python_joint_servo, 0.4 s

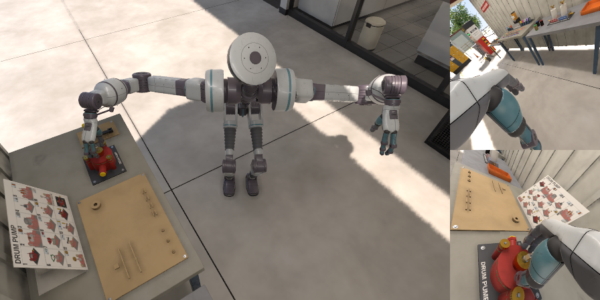R joints -32 59 92 106 88 -73 -6, 407 -795 114, 4 -2 -100, 98 -18 4, 57, tips 21 19 153, 34 96 155, 9 97 155. L joints 7 78 72 118 88 -97 17, 508 569 259, 0 0 -100, -100 0 0, 119, tips 21 14 152, 30 -130 154, 6 -130 154. Torso joints 272. Base. Camera 1401 -153 1230, -66 1 -75, 2 100 0
right.servo_j([-0.561, 1.031, 1.609, 1.843, 1.542, -1.281, -0.108])
right.gripper.move(0.057)
right.move_thumb(0.021, 0.019, 0.153)
right.move_index(0.034, 0.096, 0.155)
right.move_middle(0.009, 0.097, 0.155)
left.servo_j([0.130, 1.370, 1.253, 2.065, 1.543, -1.690, 0.305])
left.gripper.move(0.119)
left.move_thumb(0.021, 0.014, 0.152)
left.move_index(0.030, -0.130, 0.154)
left.move_middle(0.006, -0.130, 0.154)
torso.move(0.272)
base.move(0.000, 0.000, 0.000)

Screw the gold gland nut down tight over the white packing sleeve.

right.servo_j([-0.521, 1.071, 1.586, 1.727, 1.739, -1.358, -0.468])
left.servo_j([0.129, 1.369, 1.252, 2.066, 1.542, -1.689, 0.305])
